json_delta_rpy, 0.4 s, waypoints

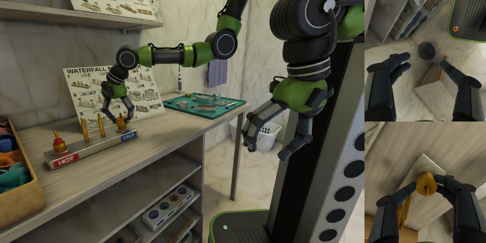R 610 -131 79, -5 0 -100, -100 4 5, 31, tips 0 -24 145, 12 25 146, -12 25 146. L 210 221 132, 38 -1 -93, -93 0 -38, 60, tips 0 39 145, 12 -38 146, -12 -38 146. Base. Camera 393 521 314, -4 -93 -36, -100 5 -2

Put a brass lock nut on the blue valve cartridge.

{"right": {"rotation": {"roll": 0.1, "pitch": -0.6, "yaw": -13.0}, "grip": 0.14, "thumb": {"thumb_x": 0.0, "thumb_y": 24.0, "thumb_z": -9.0}, "index": {"index_x": 0.0, "index_y": -21.5, "index_z": -8.4}, "middle": {"middle_x": 0.0, "middle_y": -21.4, "middle_z": -7.6}}, "left": {"position": {"x": -0.8, "y": -1.0, "z": 0.4}, "rotation": {"roll": 0.1, "pitch": 0.0, "yaw": 0.0}, "grip": 0.48, "thumb": {"thumb_x": 0.0, "thumb_y": 0.4, "thumb_z": -0.1}, "index": {"index_x": 0.0, "index_y": -0.8, "index_z": -0.1}, "middle": {"middle_x": 0.0, "middle_y": -0.8, "middle_z": -0.1}}, "base": {"forward": 0.1, "left": 0.0, "turn_left": 0.0}}
